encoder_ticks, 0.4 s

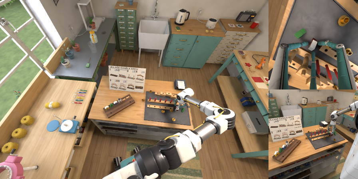R joints 32 92 -67 95 89 -54 -58, 342 -668 46, 0 0 -100, 48 88 0, 41, tips 0 -28 199, 23 13 199, -23 13 199. Torso joints 479. Base. Camera 51 -29 1175, 51 -23 -83, -40 -91 0
2411,3098,1282,3128,3058,1435,1388,41,0,-28,199,23,13,199,-23,13,199,479,0,0,2048

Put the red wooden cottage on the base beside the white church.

2411,3098,1282,3128,3058,1436,1388,19,0,-20,199,11,6,199,-11,6,199,479,0,0,2048
